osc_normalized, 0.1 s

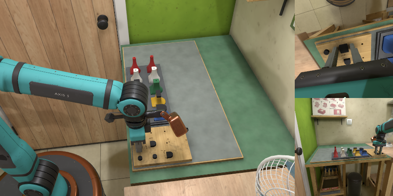R 505 -67 40, 0 0 -100, -3 100 0, 35. Base. Camera 520 -623 823, 3 70 -71, 100 -8 -4

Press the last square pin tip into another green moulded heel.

[0.000, 0.000, 0.000, 0.000, 0.000, 0.000, 0.37, 0.000, 0.000, 0.000]
